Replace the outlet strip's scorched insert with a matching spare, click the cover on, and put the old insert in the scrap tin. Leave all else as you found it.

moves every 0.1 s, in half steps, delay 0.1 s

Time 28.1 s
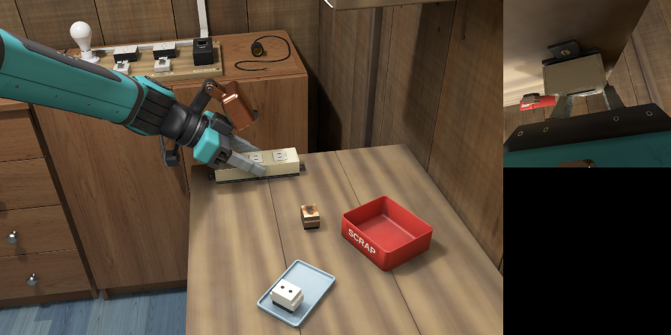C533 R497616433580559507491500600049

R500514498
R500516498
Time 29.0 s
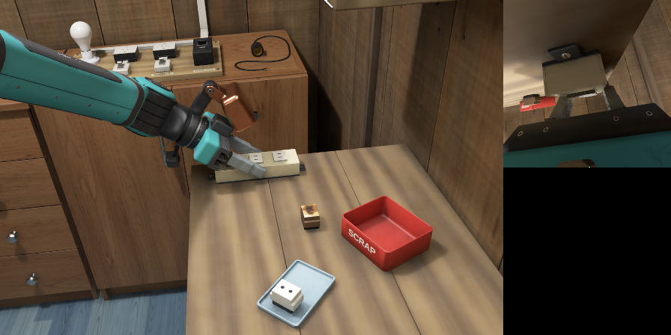C533 R497617433580559507491500600049

hold
hold
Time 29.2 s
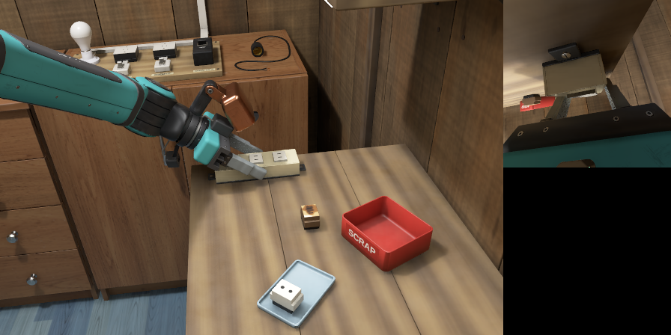C533 R497616433580559507491500600064

hold
R500494500
R500476500
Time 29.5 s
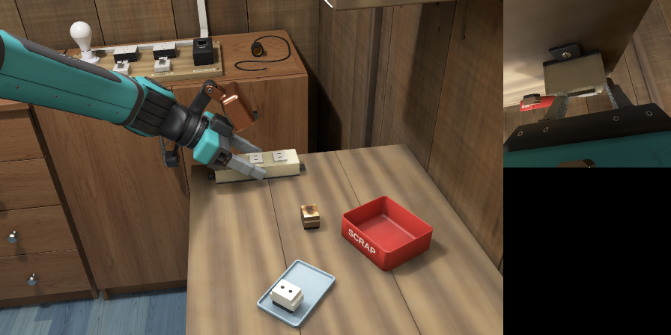C533 R497616433580559507491500600064

R503456494
R508432481
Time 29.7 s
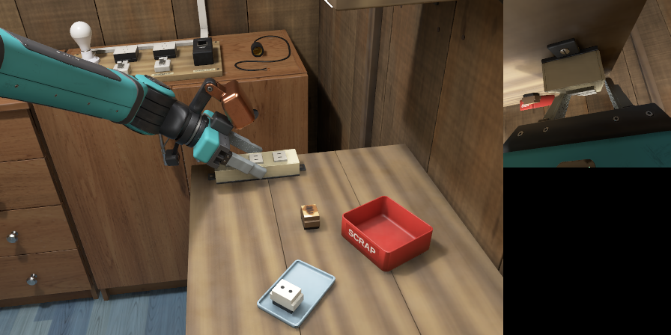C533 R497614433580559507491500600064

R516424459
R530430428
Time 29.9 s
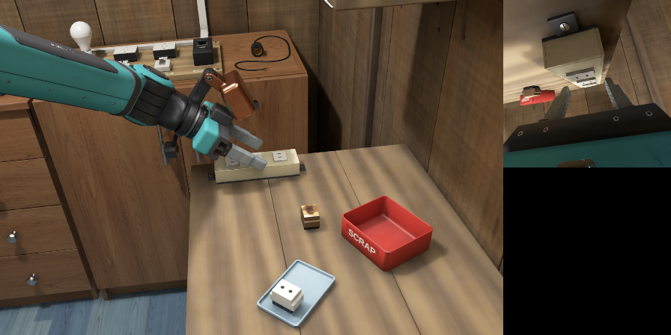C533 R498609432580559507491500600064

R543442401502498502490
R551462382
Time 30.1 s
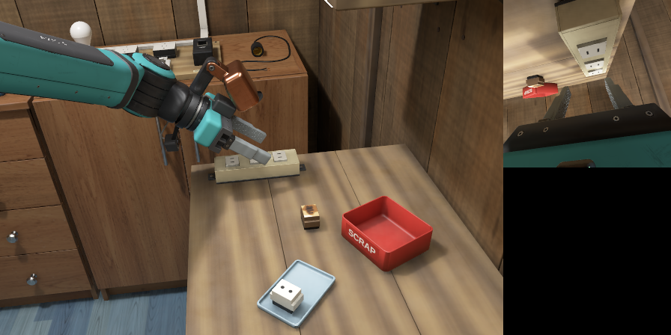C533 R501603424580560507491500600059

R553478376
R552496376
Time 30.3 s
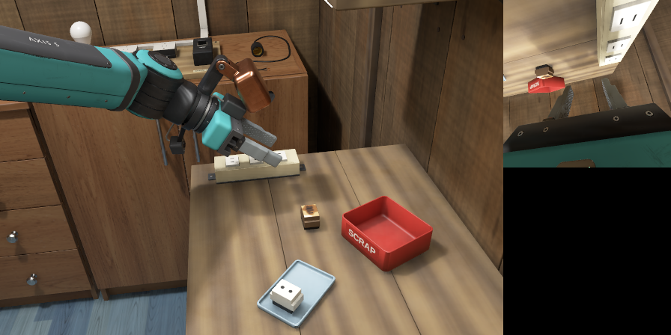C533 R505601416579560508490499600054

R550508382
R540520402
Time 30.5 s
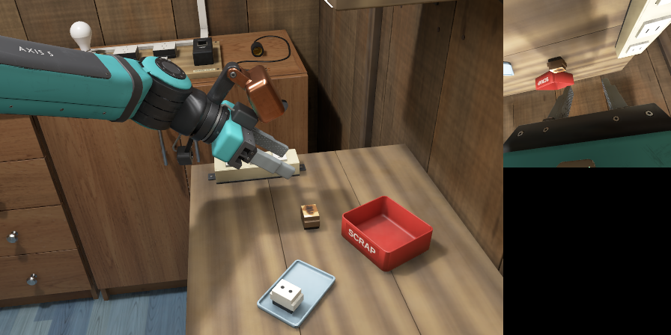C533 R509601406579560508490499599054

R530524427
R517524455
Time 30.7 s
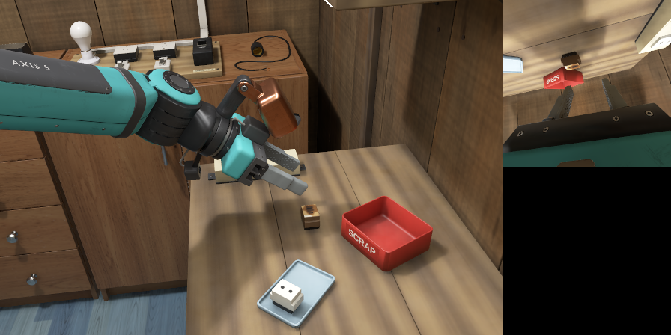C533 R513603397579560509490499599054

R508518479
hold
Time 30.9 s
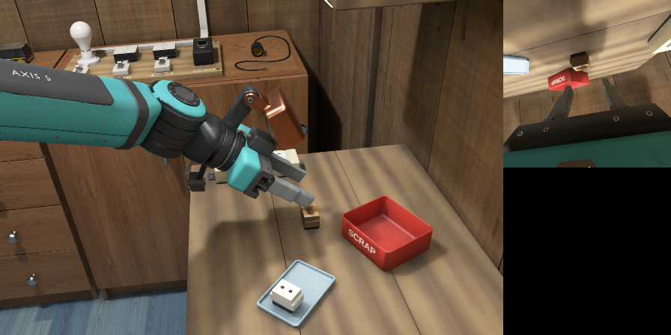C533 R514604395579560508490499600054

hold
hold
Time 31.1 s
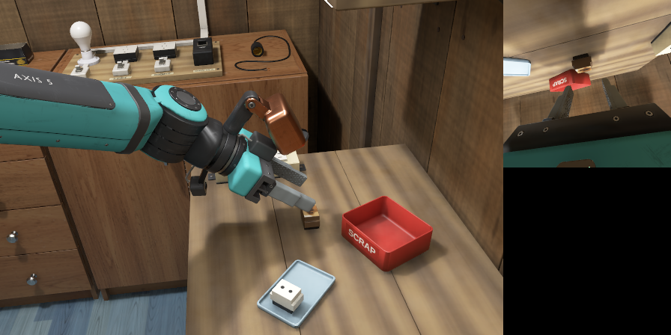C533 R515605394580560508490499600054

R500502498
R506516499
R514532499
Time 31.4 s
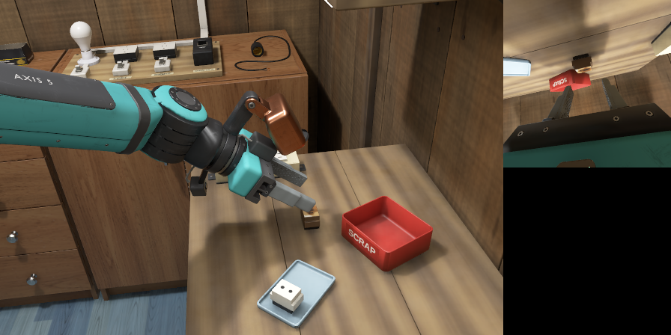C533 R515605394580560508490500600054

R516546500500502502500
R514552499
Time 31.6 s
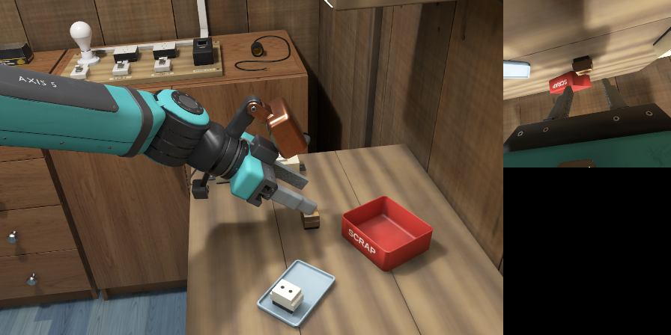C533 R515608394580560508490499600054

R508542499
R502530498
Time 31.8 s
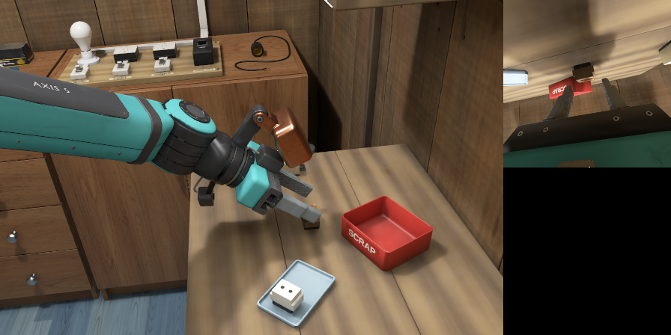C533 R517612394579561508491500600054

hold
hold
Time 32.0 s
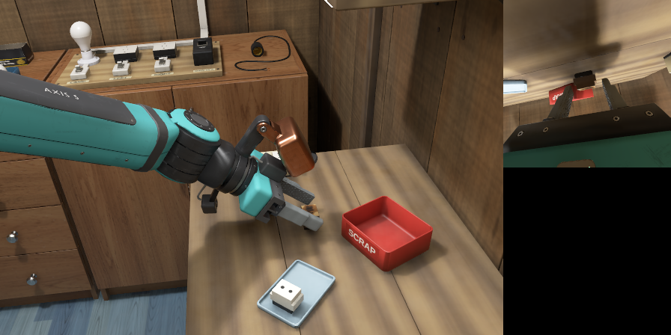C533 R518615394579561507491500600054

hold
R500498500500500500470
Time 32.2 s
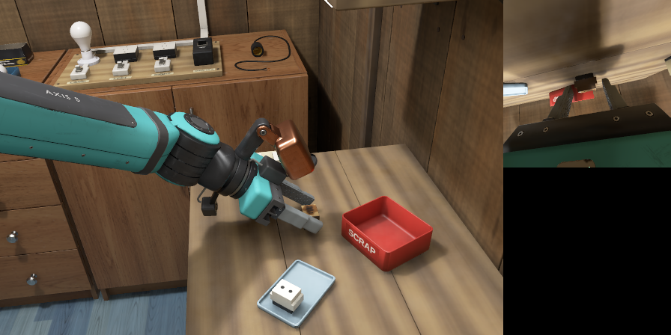C533 R517616394579561507491500600054

hold
hold
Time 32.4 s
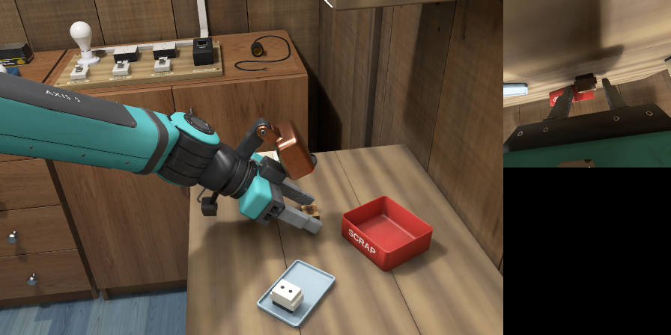C533 R517616394579561507491500600042

hold
hold
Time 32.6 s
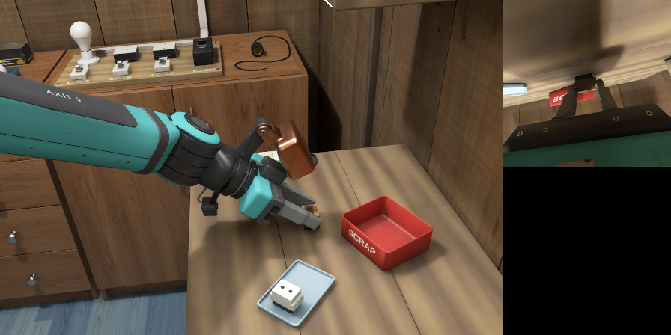C533 R518616394579561507491500600036

hold
R500478498500502500500
R502460496500504500500
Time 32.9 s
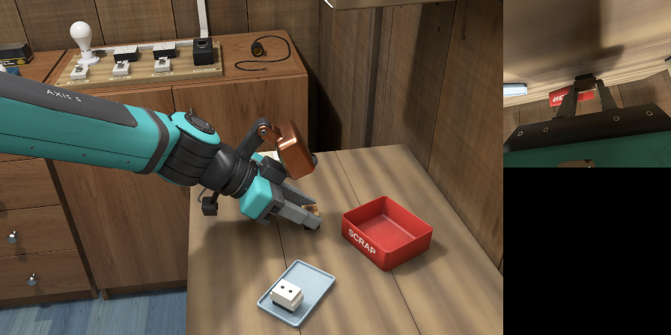C533 R518616394579561507491500600036

R511442493500514500500
R521440490500526498500
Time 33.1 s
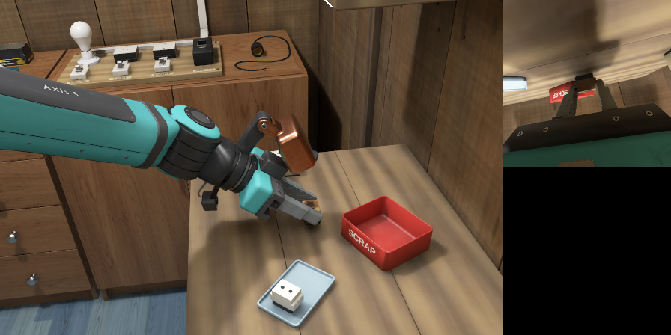C533 R518613394579561506492500600036

R529446486500538498500
R534454483498544500500
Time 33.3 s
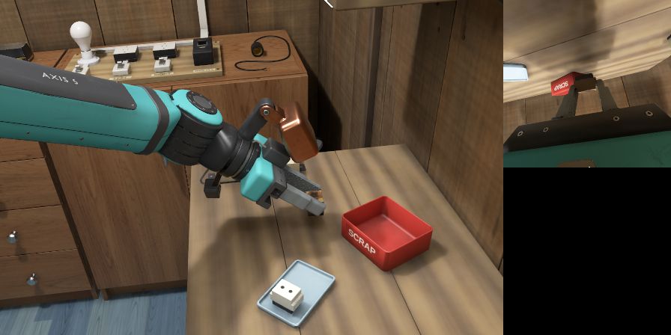C533 R521607393580561498503499600036

R535462481498546500500
R536468480498546500500
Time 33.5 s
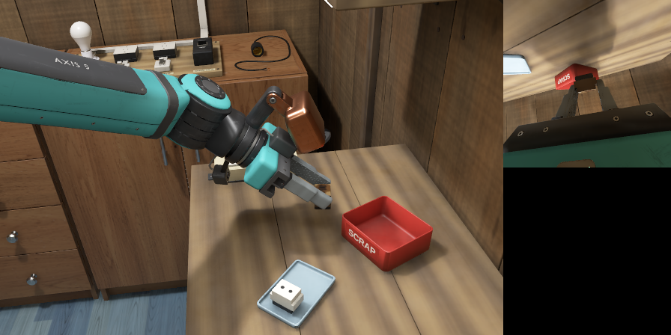C533 R524603392578561488516500599036

R535474480500548498500
R535478482500548500500
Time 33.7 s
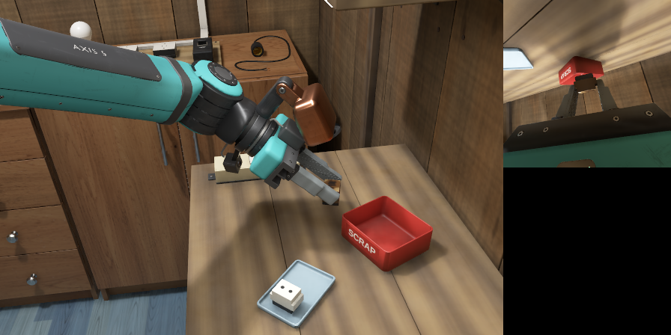C533 R527601390576561478529500596036

R534482481500548500500
R534484483500548500500
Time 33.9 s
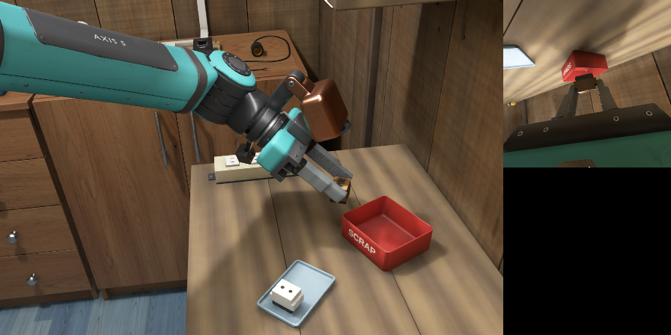C533 R529600389573561470538499592036

R534486482499548498500
R533488482499548498500
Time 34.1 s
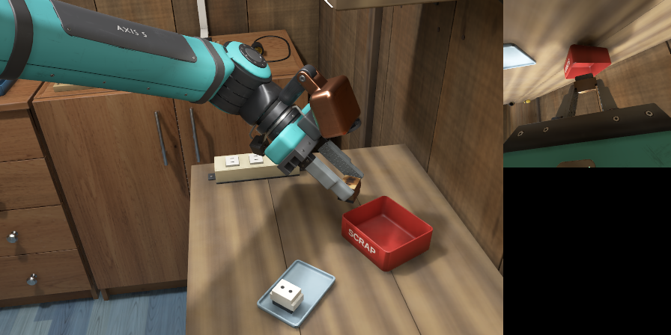C533 R532599388569561460550499586036

R531490482497548499500
R533494484498546501500
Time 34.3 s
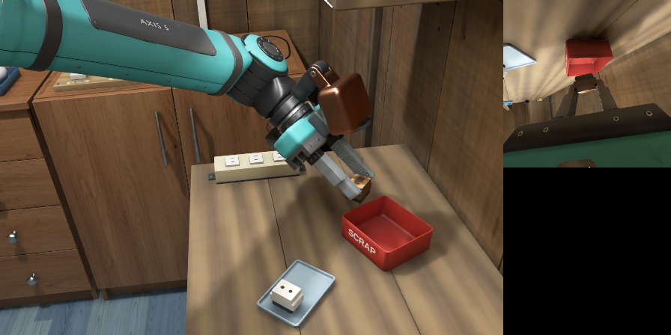C533 R535598386563561451562499579036

R531496484498546501500
R530498485500544500500
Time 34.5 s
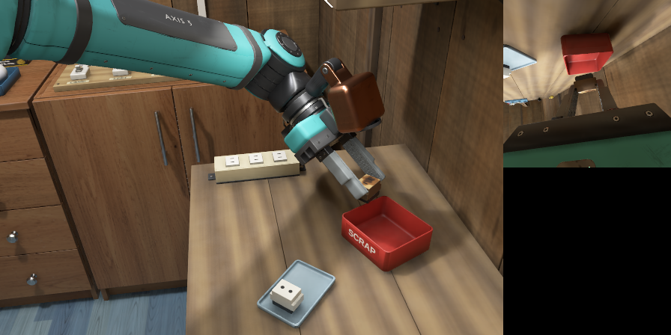C533 R537598385556561443572500570036

R523502486500538500500
R518506491500530500500
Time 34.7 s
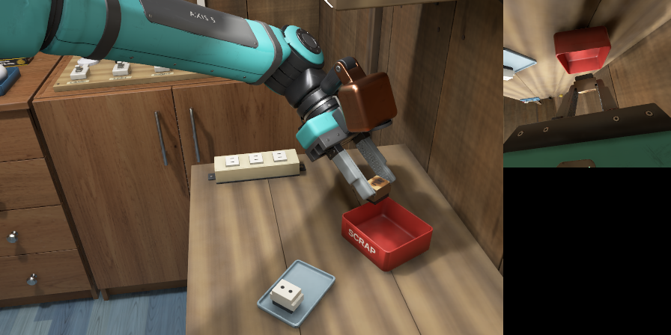C533 R540598384546561436581500558036

R510506493498520499500
R506506494
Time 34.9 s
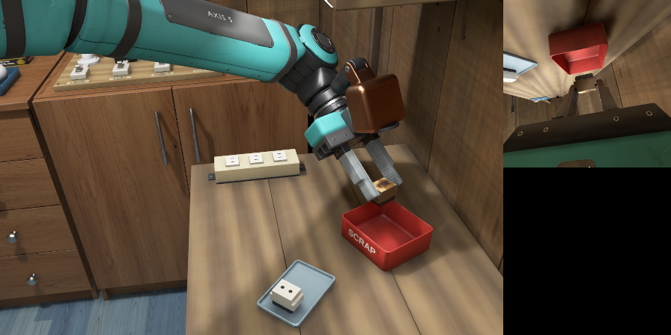C533 R541599383542561433585500553036

R502502497
R499500497500502500500
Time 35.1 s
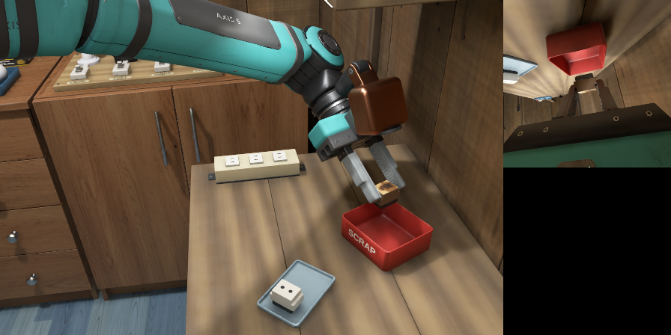C533 R542599383541560432586500551036

R498500499
hold
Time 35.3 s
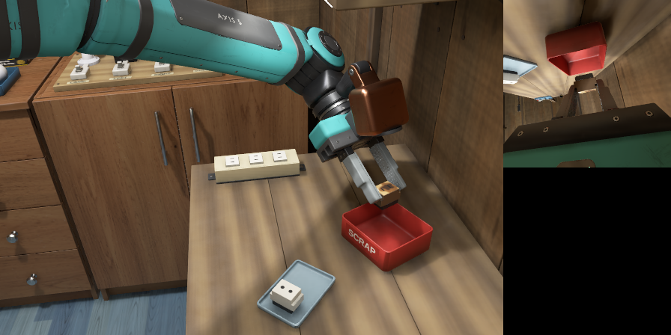C533 R542600383540561431586500550036

hold
hold
R505512487500502500500
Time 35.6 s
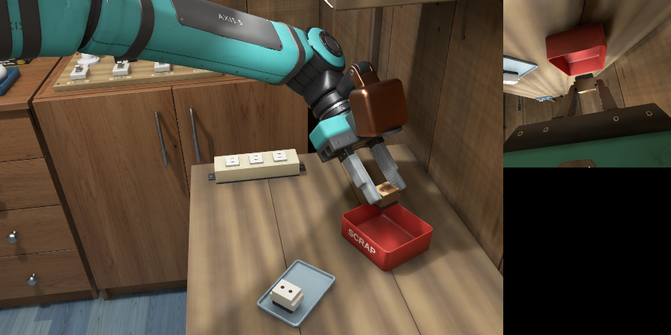C533 R542600383540561431586500550036

R511528477500504500500
R512548472
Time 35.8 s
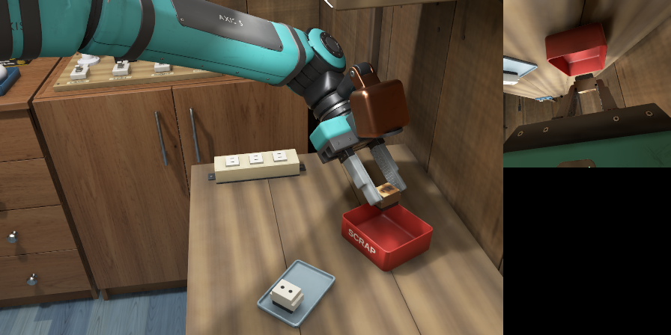C533 R543602381539561431587500550036

R508558477
R503560486501502498500
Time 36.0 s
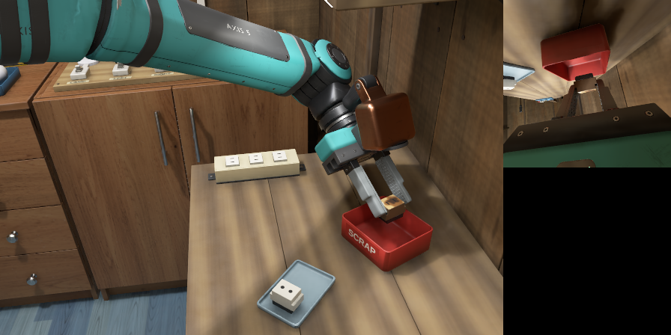C533 R544605380539561431587500549036

R501554494
R499542497
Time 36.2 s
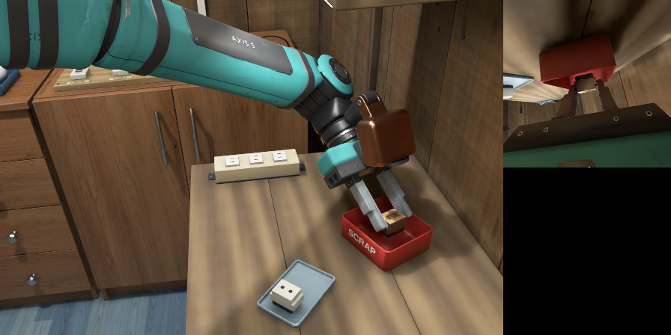C533 R544610378539561430587500548036

R498528499
R498514499
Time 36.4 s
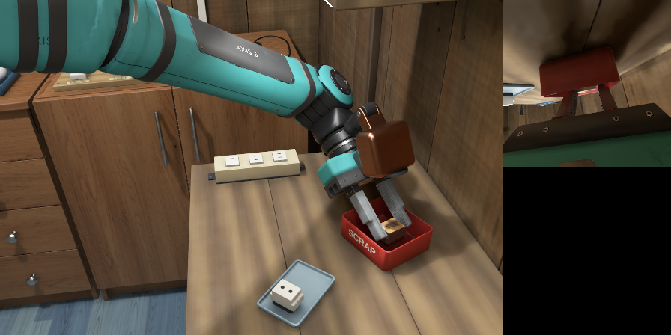C533 R544615378539561430588499548036

R497504501502500501510
R497500501500500500508
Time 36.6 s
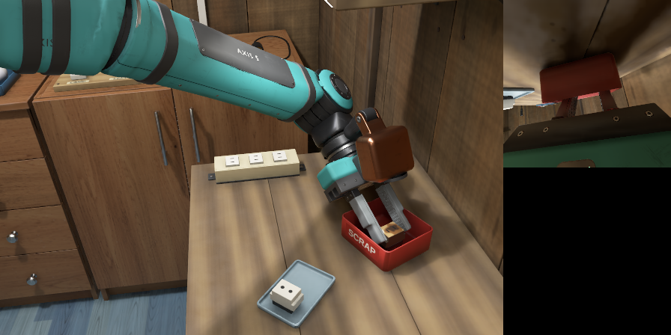C533 R544615378539561430588499548036

hold
R498498499500500500500
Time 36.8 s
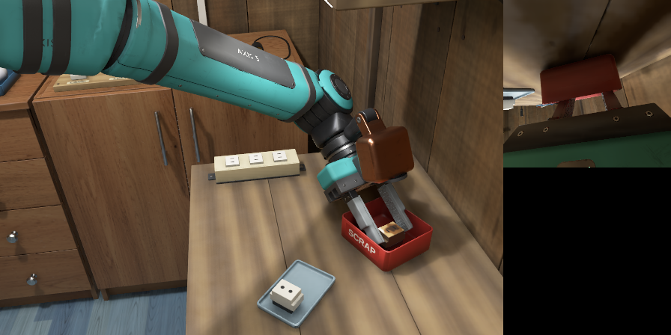C533 R544615378539561431588500548044

R498496499
hold
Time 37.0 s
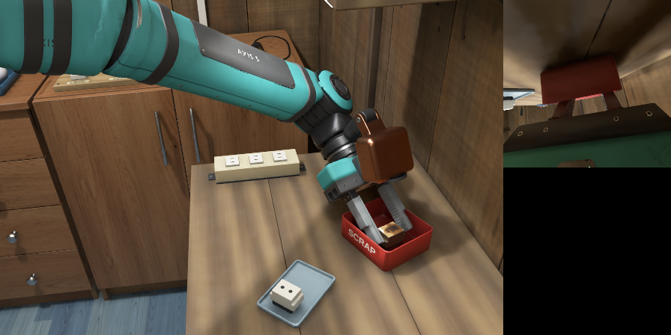C533 R544616378539561431588500548044

hold
hold
R498478499
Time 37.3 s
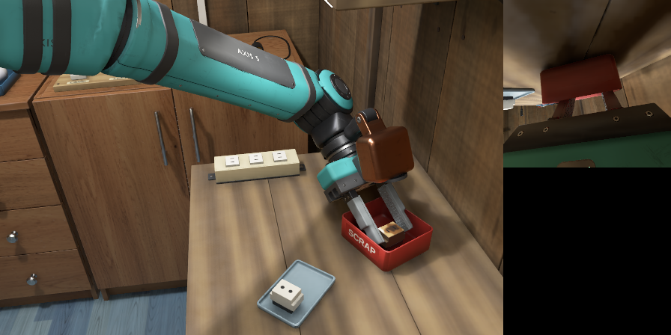C533 R544615378538561431588500548044

R498456499
R497430501
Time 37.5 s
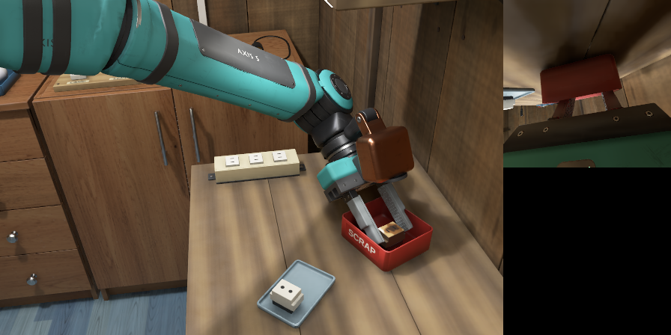C533 R544615378538561431588500548044

R494416506500500500536
R486404522
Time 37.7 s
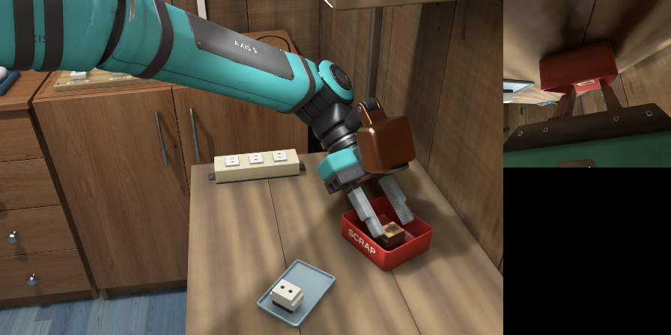C533 R544610378538561431588500548044

R477398538
R474408543
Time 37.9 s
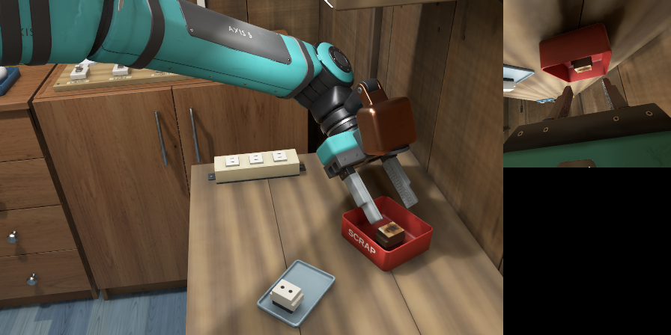C533 R543601380538561431588500548077

R476426539
R483450527
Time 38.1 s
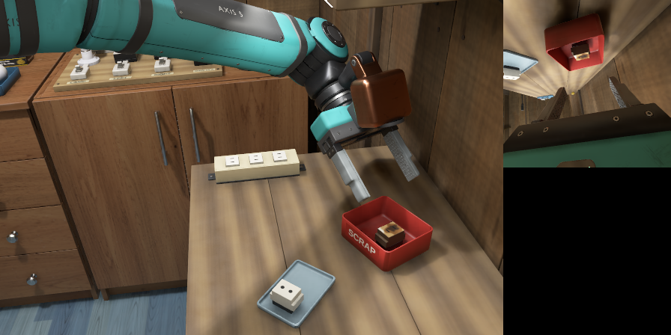C533 R541595383538561431588500548080

R489468517
hold
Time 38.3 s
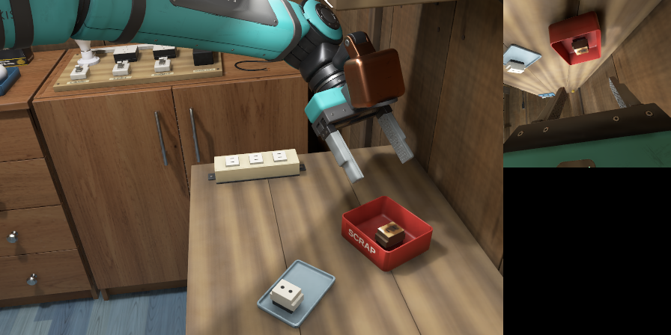C533 R540589386538561431588500548080

hold
R498496499
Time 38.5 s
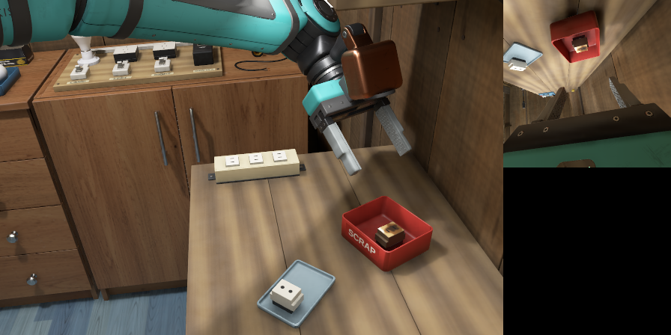C533 R539588387538561431588500548080

hold
hold
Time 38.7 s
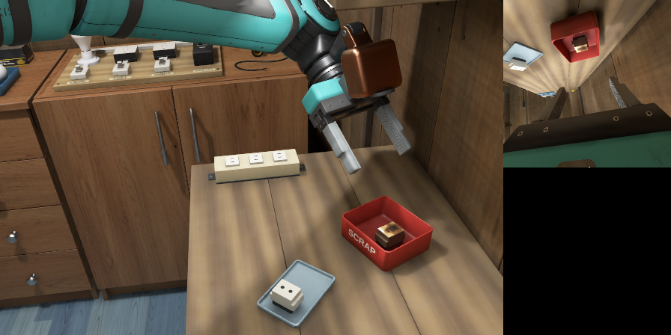C533 R539588387538561431588500548080

hold
hold
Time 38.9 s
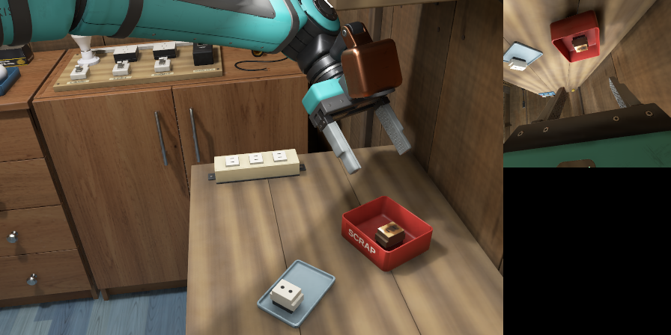C533 R539588387538561431588500548080

hold
hold
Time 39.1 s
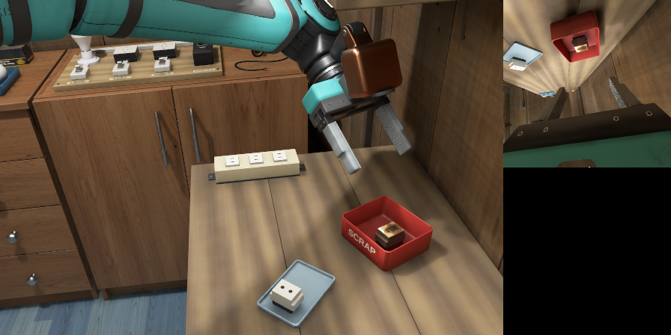C533 R539588387538561431588500548080

hold
hold
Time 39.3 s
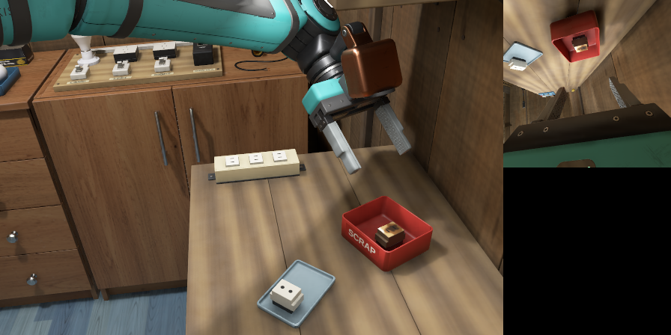C533 R539588387538561431588500548080

done
